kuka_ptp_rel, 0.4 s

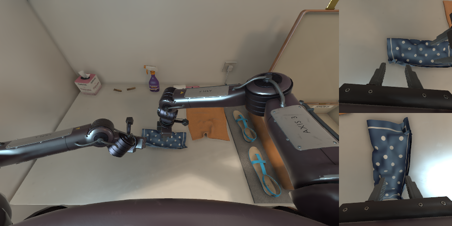R joints 87 8 -113 81 -61 1 72, 469 28 99, 1 10 -99, -100 -3 -2, 44. L joints 56 58 -86 127 -52 -52 129, 424 154 134, 51 -7 -86, -14 -99 0, 44. Torso joints 801. Base. Head 0 52. Camera 131 2 725, 62 0 -79, 0 -100 0

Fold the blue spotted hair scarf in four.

R: PTP_REL {A1 1.20, A2 -1.38, A3 -0.11, A4 -2.01, A5 -5.34, A6 3.12, A7 7.84}
L: PTP_REL {A1 -0.16, A2 0.02, A3 -0.22, A4 -0.18, A5 0.66, A6 -0.10, A7 -0.54}
SET_torso({t1 1.7})
